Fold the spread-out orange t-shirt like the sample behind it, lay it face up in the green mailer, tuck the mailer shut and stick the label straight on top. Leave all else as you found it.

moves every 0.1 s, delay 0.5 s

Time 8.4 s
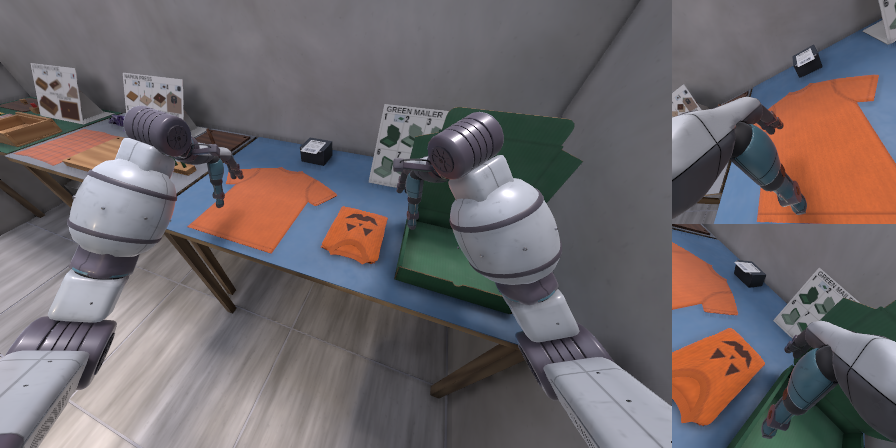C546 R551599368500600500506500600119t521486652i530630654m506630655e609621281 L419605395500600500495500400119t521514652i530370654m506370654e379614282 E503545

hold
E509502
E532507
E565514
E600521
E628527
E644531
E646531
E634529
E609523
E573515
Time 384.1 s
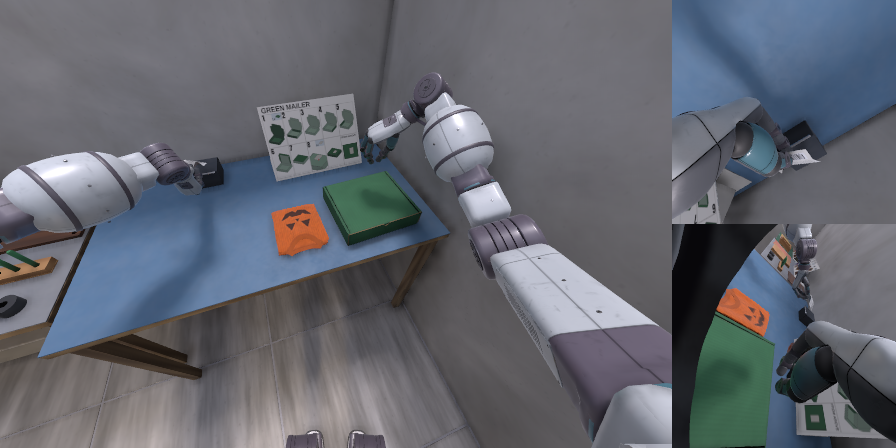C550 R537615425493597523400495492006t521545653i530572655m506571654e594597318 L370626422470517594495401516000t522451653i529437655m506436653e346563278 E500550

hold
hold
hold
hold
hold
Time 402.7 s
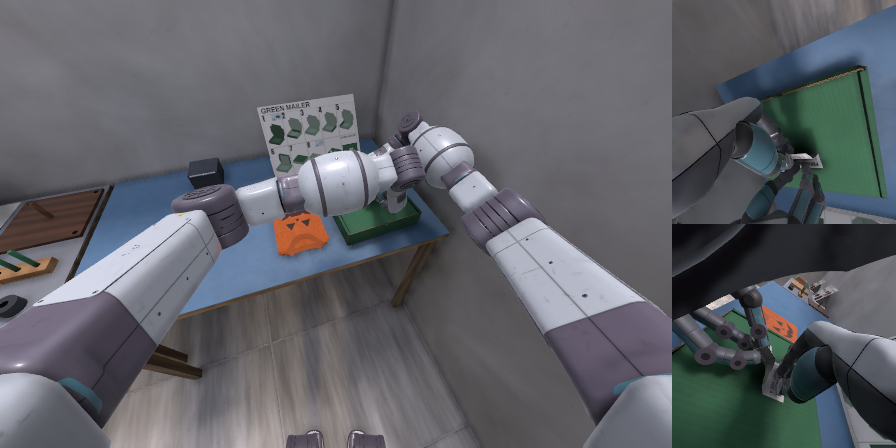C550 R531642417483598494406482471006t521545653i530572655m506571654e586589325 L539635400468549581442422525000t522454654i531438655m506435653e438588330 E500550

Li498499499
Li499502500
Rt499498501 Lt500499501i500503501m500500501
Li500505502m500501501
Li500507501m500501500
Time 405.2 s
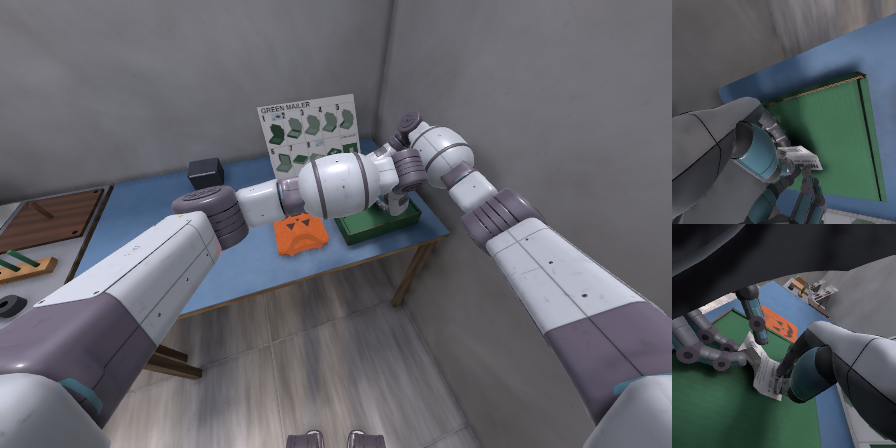C550 R531642417483598494406482471005t523545653i530571655m506571654e586589325 L540636395468549581442422525019t522462654i530422655m506422655e438589329 E500550

L491496490
Rt499498501 L487494491m499500500
L484492491
R500503500 L481491491m500499500
L479491491
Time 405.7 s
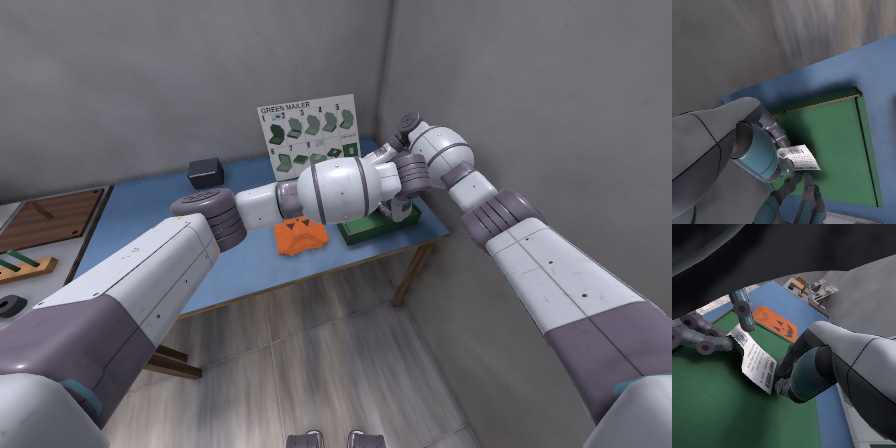C550 R531642417483598495406483471007t521544653i530571655m506571654e586589325 L539634388469549581442422525018t522462654i530423654m506423654e436590329 E500550

Rt500497500 L478491491
R500502500 L477492492
L477493493
R500502500 L476493494
R500503500 L476494495m501499500
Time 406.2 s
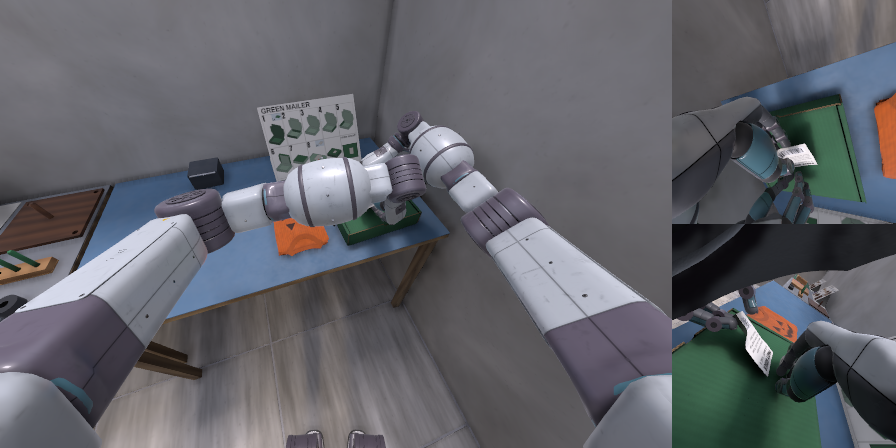C550 R532642417483598495406483471006t521545654i530571655m506571654e586589325 L532630384469549581442422525018t522461654i530423654m505423654e427589328 E500550

Rt500498501 L476495496
R500502500 L478496497
L481497499
L486498499
R500503500 L491499499m499500500
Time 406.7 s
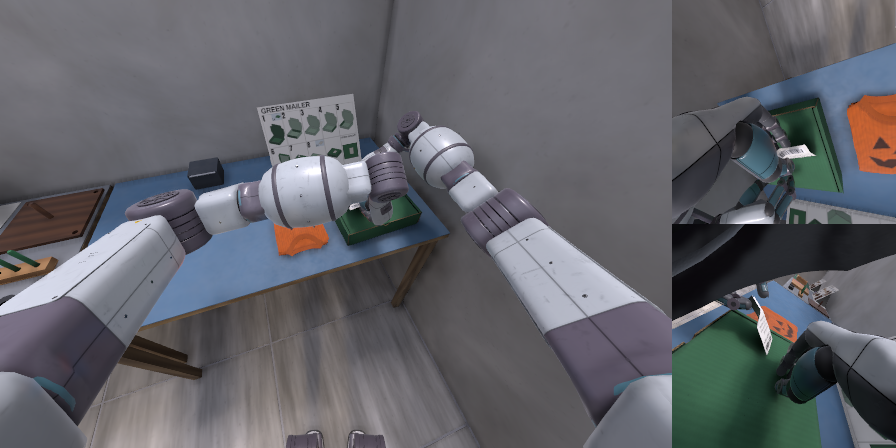C550 R531642417483598495406483471007t521544653i530571655m506571654e586589325 L519626379469549581442422525018t522461654i530423654m506423654e416588325 E500550

L495499500
Rt500499500
hold
Rt501499500
Lm500501500
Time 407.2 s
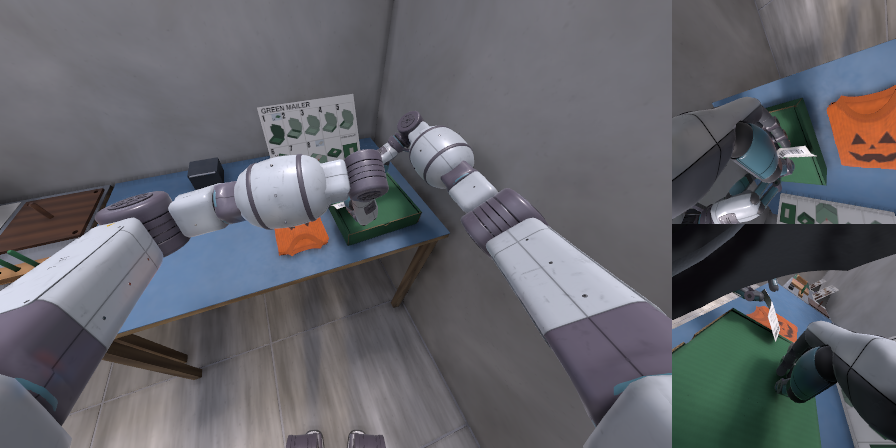C550 R532642417483598495406483471007t521544654i530571655m506571654e586589325 L511624378469549581442422525019t522461654i530423654m506422655e408587323 E500550

R500502500t501497500i500501500m500501500
Rt501493500i500505500m500505500
R500501500t501488501i500508500m500508500 L501500501
R500499500t501484501i500510500m500510500 L503499503
R501497500t500480501i500511500m500511500 L505499505500500501500
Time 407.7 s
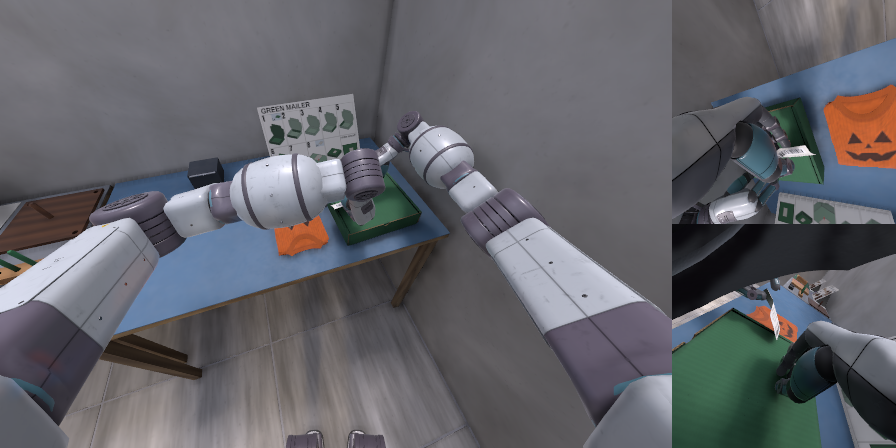C550 R531642417484598495406483471006t521544653i530571655m506571654e586589325 L510624378469549581442422525018t522461654i530423654m506422654e407587323 E500550

R501495500t500479499i500511500m500511500 L506498506
R501493500t500480499i500511500m500511500 L508498508499499502500
R500491500t500494499 L509497509
R499490500t499504500 L511497510500499502500
R500491500501500498500t499508501 L510498511500500502500m501499500e514493507
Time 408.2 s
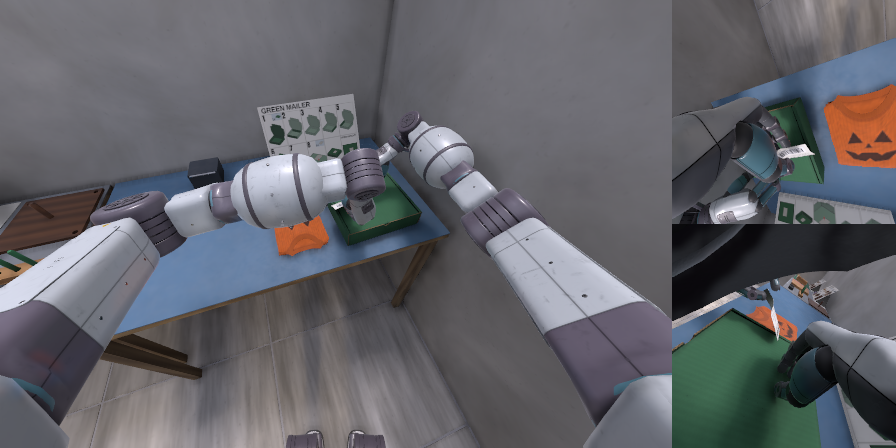C550 R531642417483598495406483471026t522534653i530580655m506581654e587589325 L511624379468549581442422525018t522461654i530423654m506423654e409587323 E500550

R500491501502501495500 L511498511499500502500e515493508
R502491501503501492500 L510498511e515494507
R504492501503501491500t500501500 L512500510499499502500
R507491502503501490500 L512499511
R509491504503502491500 L511500511500499502500m499500500
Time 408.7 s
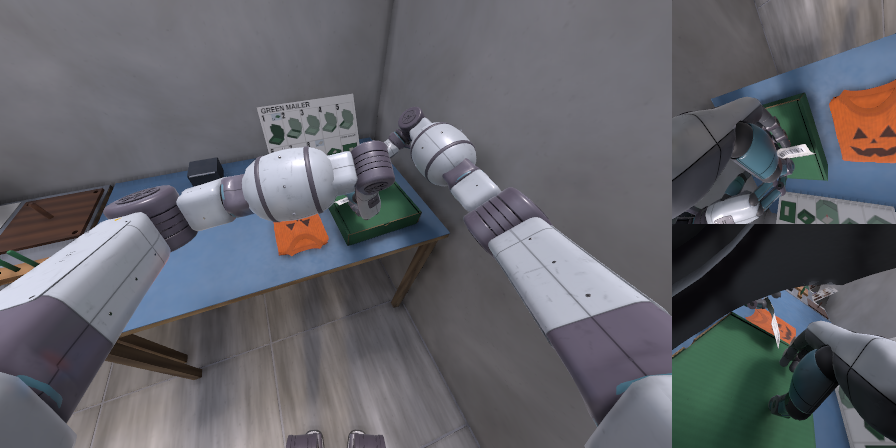C550 R531638417484599495406483471052t521520653i530593655m506593654e588588325 L516622384466549580445420525018t522461654i530423654m506423654e415585326 E500550

R512493504503502491500 L511501511
R514493505504502491500 L511501511500500501500
R517493506504501490500 L512501511500500501500
R519493506504501490500 L511501510499500502500
R522493507503502490500 L512501510m500501500
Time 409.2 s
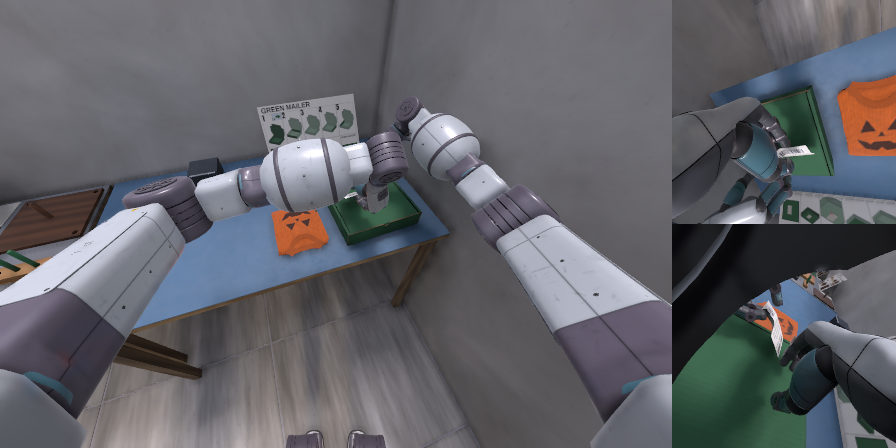C550 R535633418499600500404500473050t521523653i530593655m506593654e592585325 L521622389463549579447419525018t522461654i530423654m506422654e423582329 E500550

R523494507503502490500 L511501511500499501500
R525495509503502490500 L512502511500499501500
R527495509504501491500e509487501 L512503510
R530495510504501491500e510486501 L512503510499500502500
R531495510504502490500 L511503509
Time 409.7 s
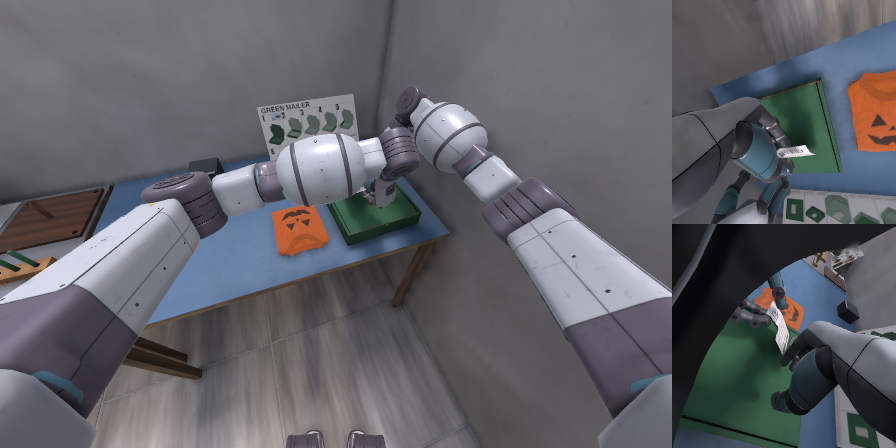C550 R543630421514599506404515476050t521523653i530593655m506593654e596581325 L526622394462549579449418526018t522461654i530423654m506422654e431581332 E500550

R529496510503502491500 L511504509
R527497509503501492500 L509504508500500501500
R523498508502501493500 L508503507m500499500
R519499506502501494500 L507502506500500501500
R514499504 L505501504
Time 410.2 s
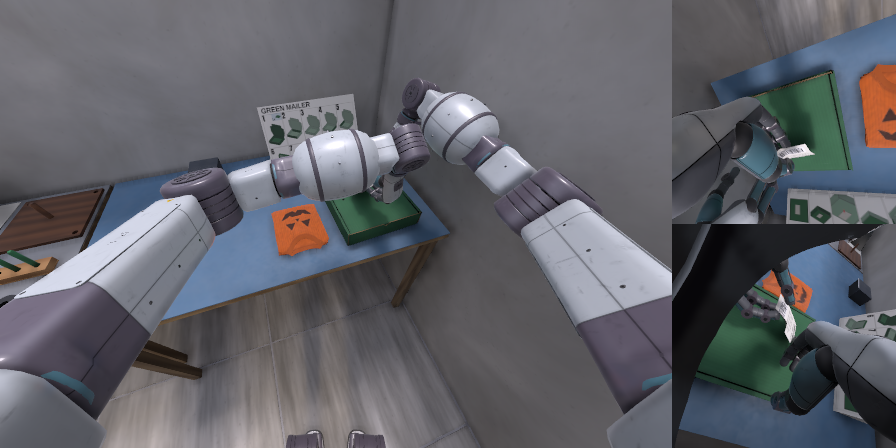C550 R557627426530595511408532480050t521523653i530593655m506593654e600575326 L532623399460548578451417526018t522461654i530423654m506423654e440580333 E500550

R509499502501500498500 L502501503
R505500501 Lm501500500
R501500501
hold
hold
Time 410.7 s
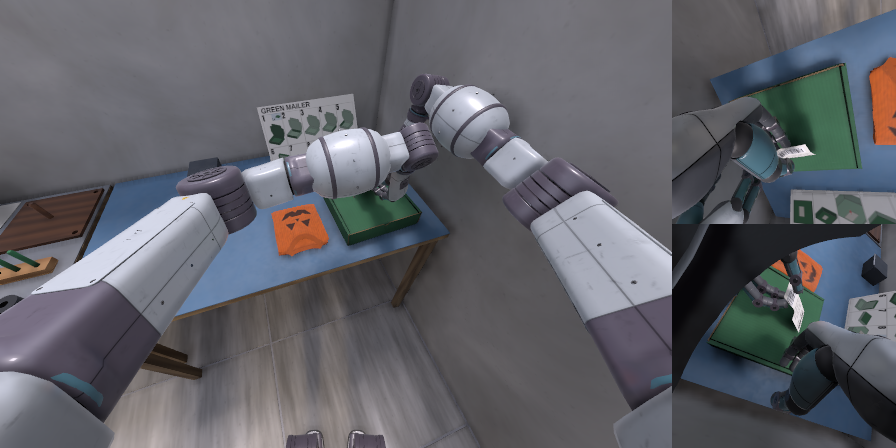C550 R569626430542590514412544483050t521523653i530593655m506593654e601572326 L536625403458548577452416526018t522461654i530423654m506422654e445579333 E500550

hold
Ri500513500m500511500 Lm499500500
Ri499512501m500514502
Ri500514500m501514502
Ri502514499m501514501
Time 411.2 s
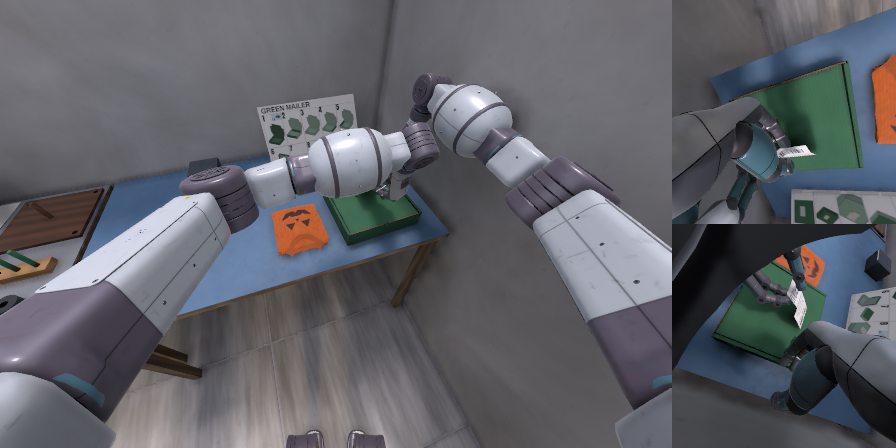C550 R571626430543589514412545484050t521523653i530593655m506593654e601572326 L536625403459548577452416526018t522461654i530423654m507422654e445579333 E500550

Ri503514499m501515500 Lm500501500
Ri503514498m500515500
Ri502514497m500515499
Ri501514496m500515498
Ri501514496m500515497
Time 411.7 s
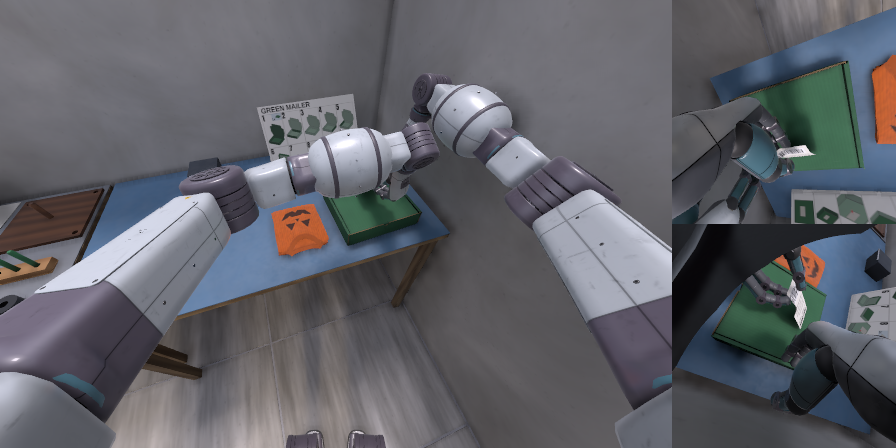C550 R571626430543589514412545484069t521523653i531613655m507613656e601572326 L536625403459548577452416526018t522461654i530423654m506422654e445579333 E500550

Ri501514495m500515496
Ri501513495m500514496 Lm500499500
Ri501513494m500514495
Ri501513493m500514494
Ri501513493m500514494
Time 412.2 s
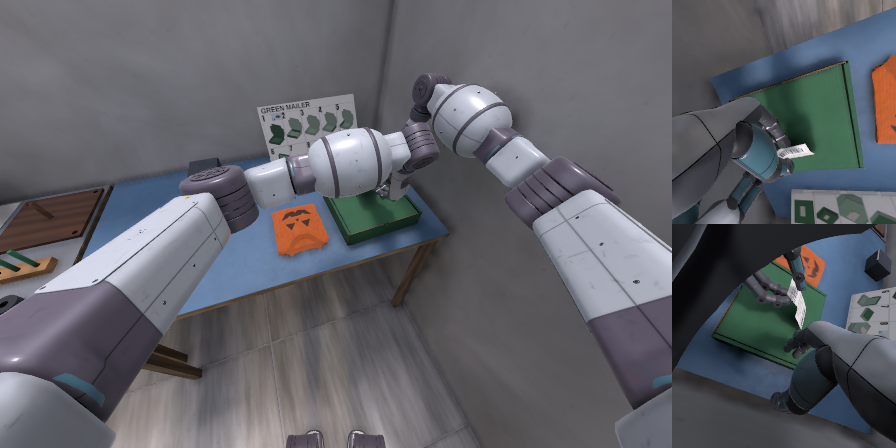C550 R571626430543589514412545484091t521523653i533633650m507635654e601572326 L536625403459548577452416526018t522461654i530423654m506423654e445579333 E500550

Ri501512492m500514493
Ri501508494m500513492
Ri501505496m500513492 L501500500
Rm500509494 L501501500
Rm500506496 L501502499499500501500m501500500
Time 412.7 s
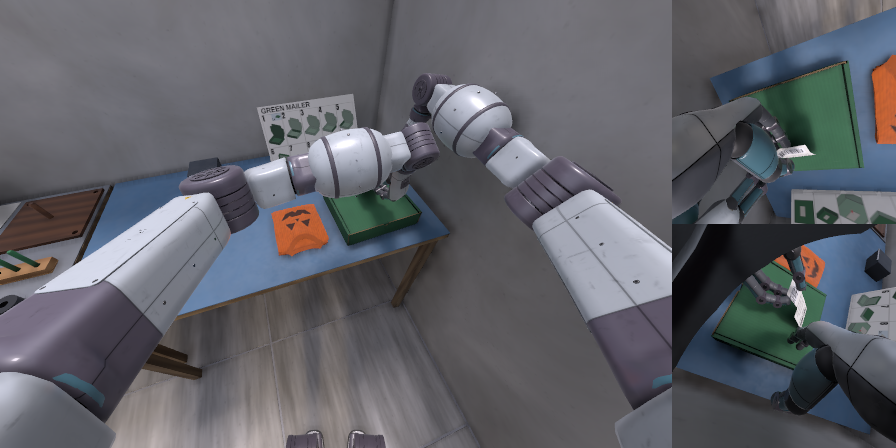C550 R571626430543589514412545484113t521523653i535654641m507657646e601572326 L536625403459548577452416526018t522461654i530423654m506422654e445579333 E500550

Ri500505496m500505497 L501503499499501502500
Ri500505496 L501504499498502502500
Ri500505495m500504498 L501505498498502502500
Ri501505496m500504498 L501506498498501502500
Ri501504495m500504498 L502506497498501501500m499501500
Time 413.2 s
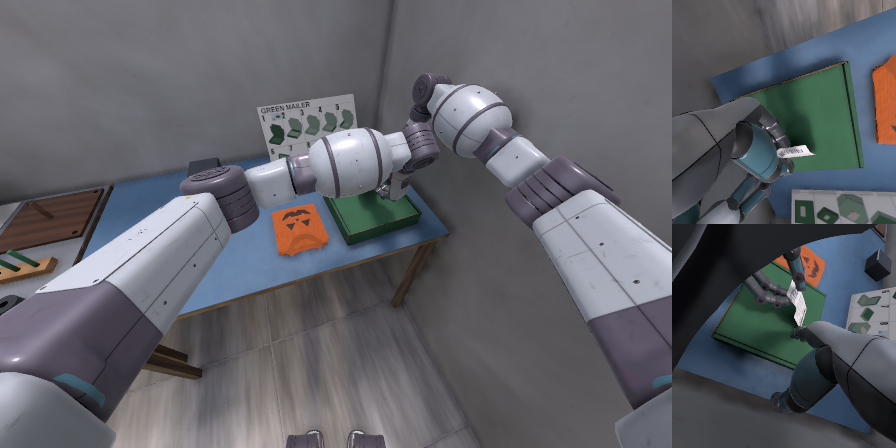C550 R571626430543589514412545484119t521522653i536664634m506675636e601572326 L537626403458548577453416527018t522461654i530423654m506422654e446580333 E500550

Ri501504495m500504497 L502505497498501500500
Ri500504495m500504496 L501504497498501499500
Ri500505495m500505496 L500504497497500499500
L500505497
Ri501504495m500503498 L501505497497500499500m500499500
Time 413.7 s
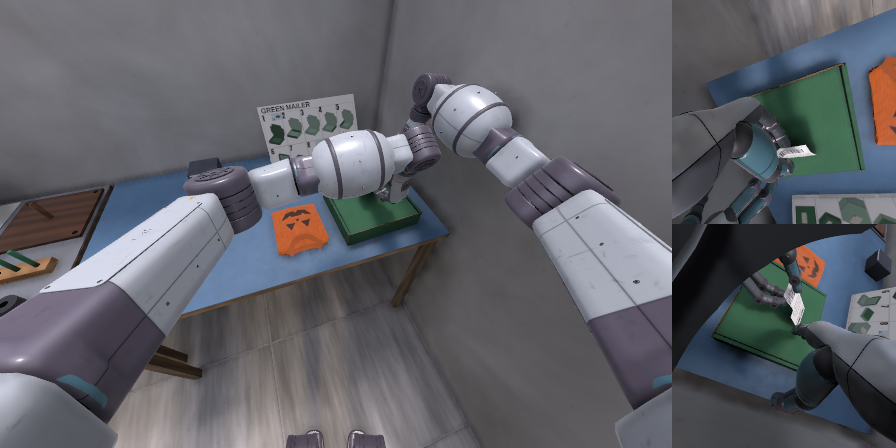C550 R571626430543589514412545484119t521523653i537670628m506682632e601572326 L537628402459549577456416530018t522461654i530423654m506422654e447580333 E500550

Ri501504495m500502498 L502505497497500499500
Ri501504495 L501505498496500499500
Ri500504495m500500499 L501505498496500499500
Ri500504495 L500505498496500498500
Ri500504495 L501505498496500498500
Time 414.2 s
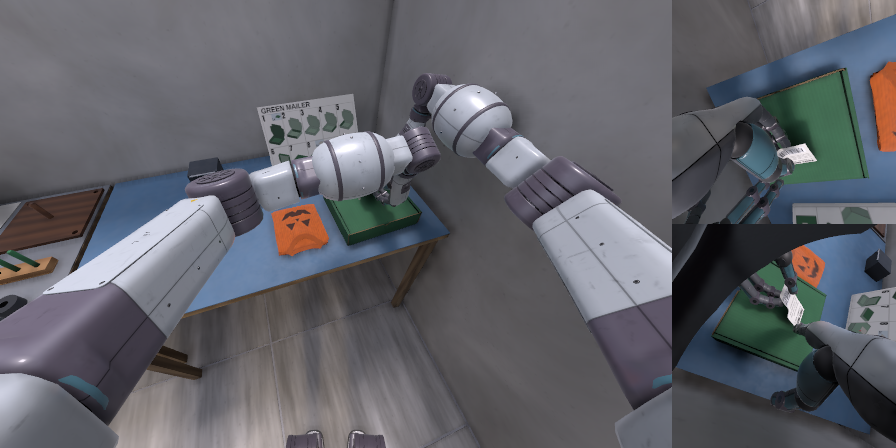C550 R571626430543589514412545484119t521523653i537673625m506689627e601572326 L538630401460553575455417534018t522461654i530423654m506423654e447581333 E500550

L500505498496500498500
Ri501504495 L501505498496500498500
Ri501504495 L501505499496500498500
Ri501504495 L501506499496500499500
Ri500504495 L500506499496500499500
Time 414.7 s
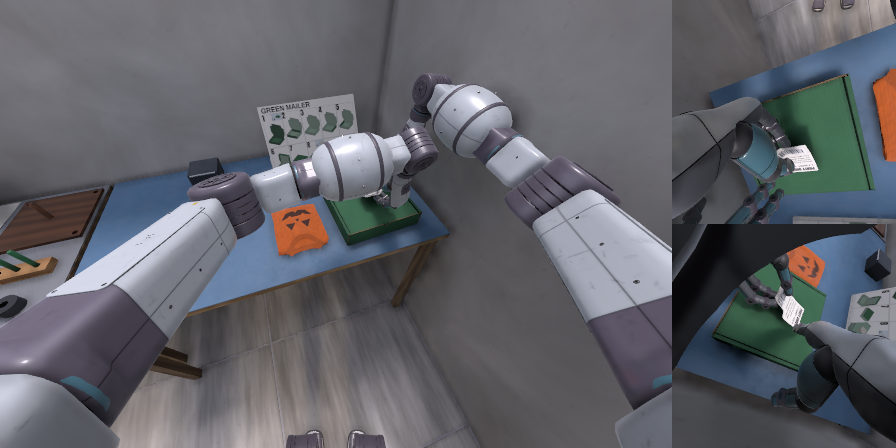C550 R571626430543589514412545484119t521522653i537675623m506689626e601572326 L538633399461559571453421539018t522461654i530423654m506422654e448583332 E500550

Ri500503496 L500506499496500499500m501500500
L500504500496500498500
L500503500
L500503500498500499500
hold
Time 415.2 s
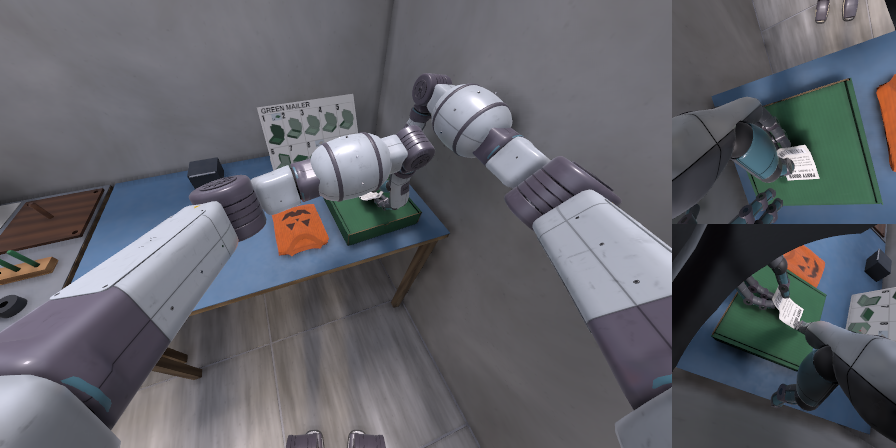C550 R571626430543589514412545484119t521523653i538679618m506689626e601572326 L539636398463565567451425545018t522461654i530423654m506422654e448584332 E500550

L500501500499500500500m499500500
hold
hold
Ri500499501
Ri498490511
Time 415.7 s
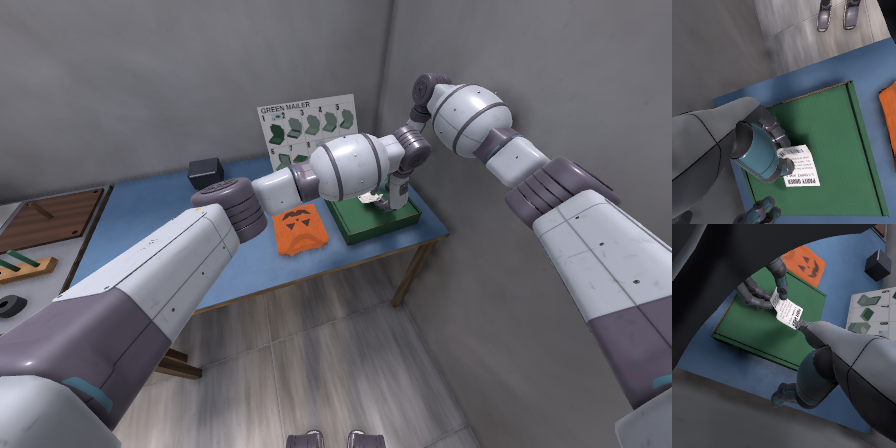C550 R571626430543589514412545484119t521523653i538680616m506689626e601572326 L539638398464568564449428548018t522461654i530423654m507422654e449585331 E500550

hold
Ri498491510 Lm500501500
hold
hold
Ri499497502
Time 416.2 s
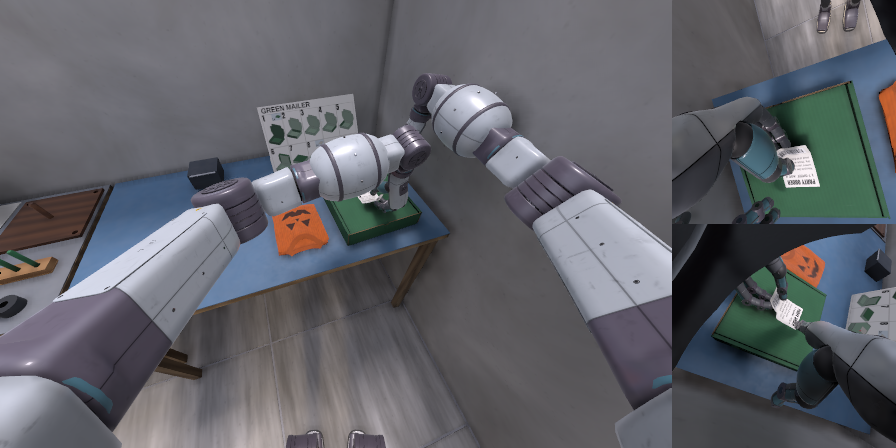C550 R571626430543589514412545484119t521523653i537676622m506689626e601572326 L539638398464568564449429548018t522461654i530423654m506422654e449585331 E500550

hold
hold
Lm500499500
hold
hold
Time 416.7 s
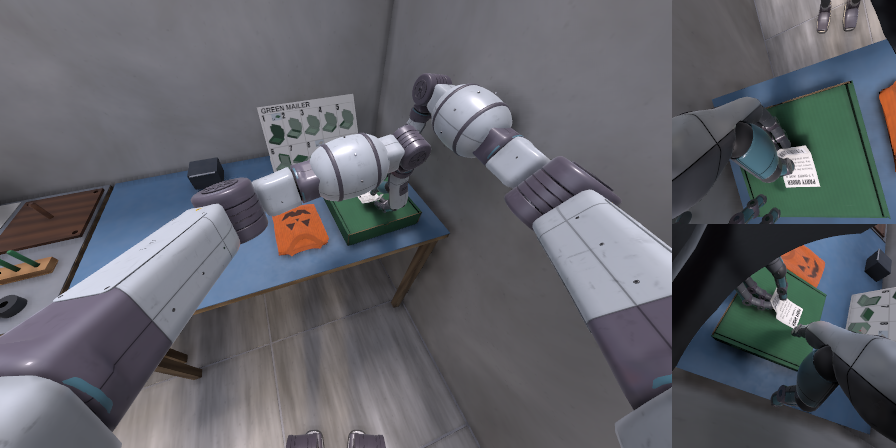C550 R571626430543589514412545484119t521524653i535666632m506689626e601572326 L539638398464568564449429548018t522461654i530423654m506423654e449585331 E500550

Lm501500500
hold
R500500499
R499501499
R497504497500499501500
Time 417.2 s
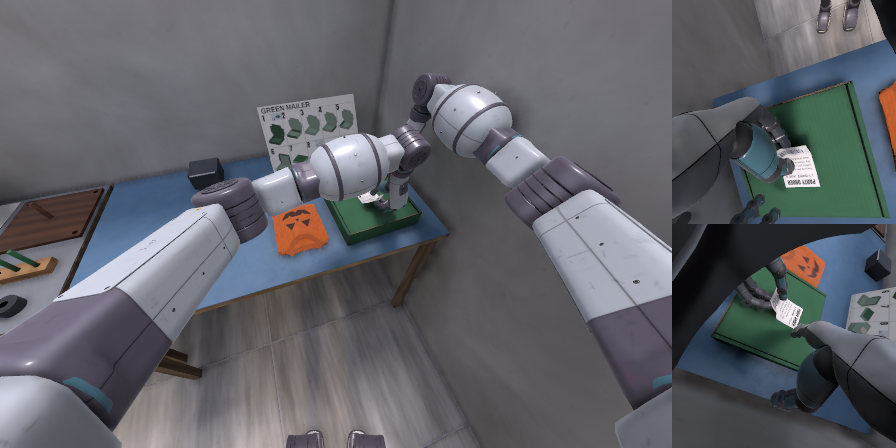C550 R571626430543589514412545484119t521523653i535664633m506689626e601572326 L539638398464568564449429548018t522461654i530423654m506422654e449585331 E500550

R495506495499498502500 L500500500500499500500
R495508494499498503500 Lm499500500
R495508494499498503500 L500501501500499500500
R494509493499498503500
R493510492499498504500 L500501500500499500500
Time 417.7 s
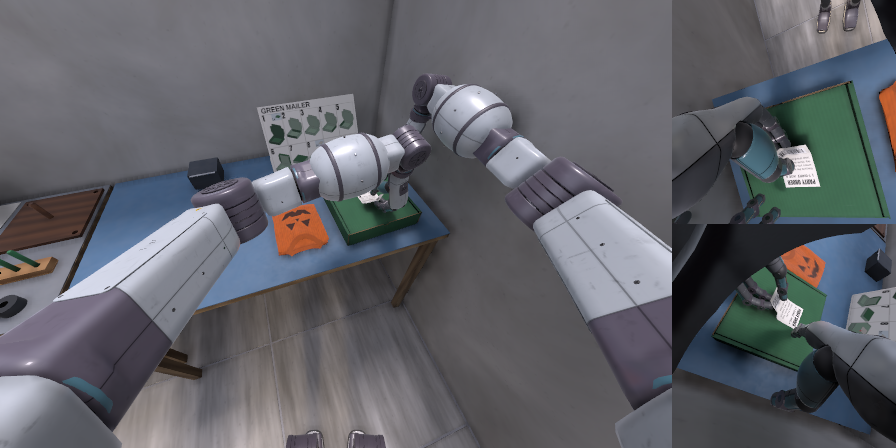C550 R571626430543589515412545483119t521523653i535664633m506689626e601572326 L539638398464568564449429548018t522461654i530423654m506422654e449585331 E500550

R493510492499498504500 L500500500
R494510492499498504500 L500500500500499500500
R494509493499497503500 L501500501
R494510493498497503500 L501501501500499500500
R494509493498498503500
